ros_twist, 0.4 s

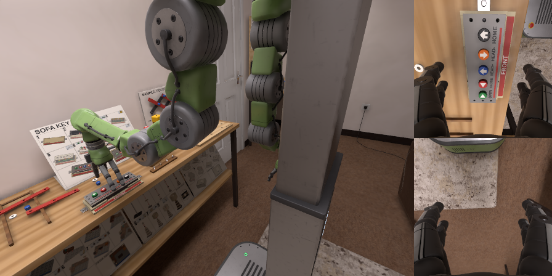R 66 -422 610, 0 0 -100, 100 -1 0, 126, tips 18 -74 147, 18 74 147, -18 74 147, -18 -74 147. L 552 271 890, 0 0 -100, -100 1 0, 126, tips 19 75 146, 18 -74 147, -18 -73 147, -18 73 147. Base. Camera -181 475 1330, 60 -68 -43, -78 -62 -9

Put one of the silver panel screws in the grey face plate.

right_twist: {linear: {x: 0.000, y: 0.000, z: 0.000}, angular: {x: 0.00, y: 0.00, z: 0.00}}
right_gripper: {position: 0.126}
right_thumb: {thumb_x: 0.000, thumb_y: 0.000, thumb_z: 0.000}
right_index: {index_x: 0.000, index_y: 0.000, index_z: 0.000}
right_middle: {middle_x: 0.000, middle_y: 0.000, middle_z: 0.000}
right_ring: {ring_x: 0.000, ring_y: 0.000, ring_z: 0.000}
left_twist: {linear: {x: -0.053, y: -0.018, z: 0.003}, angular: {x: -0.01, y: 0.01, z: -0.45}}
left_gripper: {position: 0.108}
left_thumb: {thumb_x: 0.000, thumb_y: -0.038, thumb_z: 0.003}
left_index: {index_x: 0.000, index_y: 0.031, index_z: 0.001}
left_middle: {middle_x: 0.000, middle_y: 0.031, middle_z: 0.001}
left_ring: {ring_x: 0.000, ring_y: -0.030, ring_z: 0.001}
cmd_vel: {linear: {x: 0.000, y: 0.000}, angular: {z: 0.000}}
